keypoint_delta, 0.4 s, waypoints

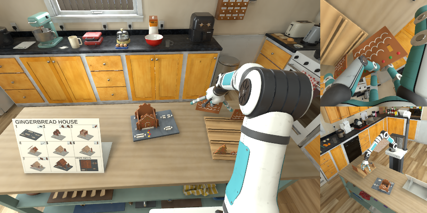R 309 618 703, 4 89 46, 21 -46 87, 28, tips 0 12 129, 111 -36 129, 16 23 151, -15 23 151, -117 -38 125. Base. Camera 1675, 0 68 73, 100 0 0

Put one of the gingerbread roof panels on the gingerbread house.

R370440515486503474503530444t500503496i500500500m499495498r502494498l500500500 B500500500
